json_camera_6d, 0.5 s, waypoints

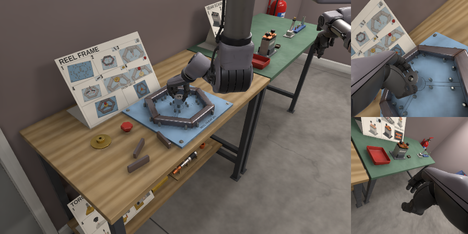R 672 -302 1201, 0 79 62, 18 -61 78, 36, tips 15 21 124, 23 73 125, 5 73 126, -11 40 66, -27 38 59. L 16 -90 1130, 0 79 61, 76 40 -51, 35, tips 15 -22 124, 23 -72 126, 5 -71 125, -12 -43 55, -28 -39 51. Base. Camera 1546, 1 -79 -62
{"right": {"position": [0.672, -0.302, 1.201], "rotation": [-0.984, -0.113, 0.141, 0.181, -0.605, 0.775], "gripper": 0.036, "thumb": [0.015, 0.021, 0.124], "index": [0.023, 0.073, 0.125], "middle": [0.005, 0.073, 0.126], "ring": [-0.011, 0.040, 0.066], "little": [-0.027, 0.038, 0.059]}, "left": {"position": [0.016, -0.090, 1.130], "rotation": [0.647, -0.467, 0.603, 0.763, 0.399, -0.510], "gripper": 0.035, "thumb": [0.015, -0.022, 0.124], "index": [0.023, -0.072, 0.126], "middle": [0.005, -0.071, 0.125], "ring": [-0.012, -0.043, 0.055], "little": [-0.028, -0.039, 0.051]}, "base": [0.000, 0.000, 0.000]}

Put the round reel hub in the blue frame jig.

{"right": {"position": [0.672, -0.302, 1.201], "rotation": [-0.984, -0.113, 0.141, 0.181, -0.605, 0.775], "gripper": 0.036, "thumb": [0.015, 0.021, 0.124], "index": [0.022, 0.072, 0.125], "middle": [0.005, 0.072, 0.126], "ring": [-0.011, 0.040, 0.066], "little": [-0.027, 0.038, 0.059]}, "left": {"position": [0.015, -0.072, 1.143], "rotation": [0.647, -0.468, 0.602, 0.763, 0.400, -0.509], "gripper": 0.020, "thumb": [0.020, -0.058, 0.110], "index": [0.021, -0.051, 0.119], "middle": [0.005, -0.054, 0.118], "ring": [-0.012, -0.043, 0.055], "little": [-0.027, -0.040, 0.051]}, "base": [0.000, 0.000, 0.000]}
